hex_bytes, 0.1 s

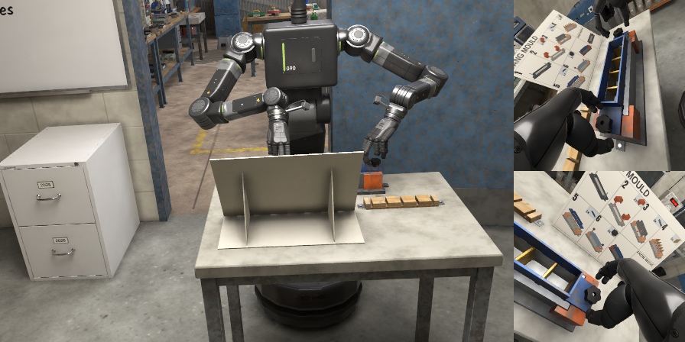R 50 653 1555, 0 100 0, 0 0 -100, 58, tips 14 11 124, 24 84 125, 6 83 125, -10 41 65, -21 39 59. L 361 657 1547, 0 100 0, 85 0 53, 58, tips 15 -10 124, 23 -82 125, 6 -83 125, -10 -40 66, -22 -40 59. Base. Camera 765, -3 40 92, 100 7 0

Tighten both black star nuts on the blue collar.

7BD7F17607C681E7E26148008008008008008008008008008007F38048008008007F481D77C81B8127C7559800800800800800800800800800800800800800800800800800800
